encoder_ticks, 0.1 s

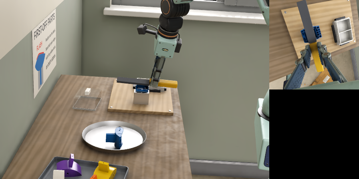R joints 1 24 -36 122 18 20 -59, 425 -286 929, 20 -28 -94, 16 -94 31, 21. Torso joints 345. Base. Camera 215 1124 1427, 18 -92 -36, -98 -21 5
2054,2318,1637,3436,2256,2281,1375,21,345,0,0,2048

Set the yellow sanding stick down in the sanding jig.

2240,2316,1744,3388,2441,2335,1139,0,346,0,0,2048
